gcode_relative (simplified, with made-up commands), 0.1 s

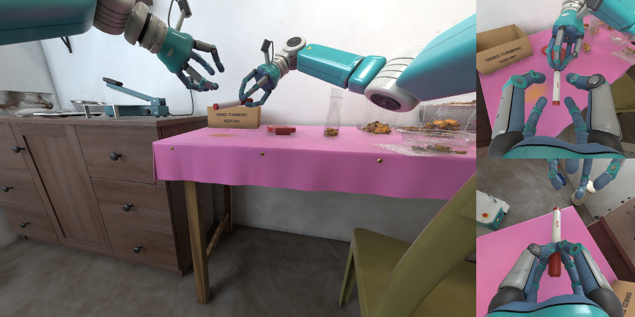R 573 -335 121, 14 78 -62, 94 -31 -18, 9, tips 0 -5 123, 6 0 122, 0 18 123, -19 0 122. L 569 -234 165, 13 -89 -43, -66 -40 63, 46, tips 0 30 123, 30 0 123, 0 -30 123, -30 0 123. Camera 160 -50 91, 80 -51 -30, -54 -84 0

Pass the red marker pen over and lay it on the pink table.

T1 G91 G1 X0.0 Y0.0 Z0.0 A0.0 B0.0 C0.0 S0.0
T2 G91 G1 X1.0 Y-5.7 Z-13.5 A-2.8 B-0.6 C-1.0 S46.5
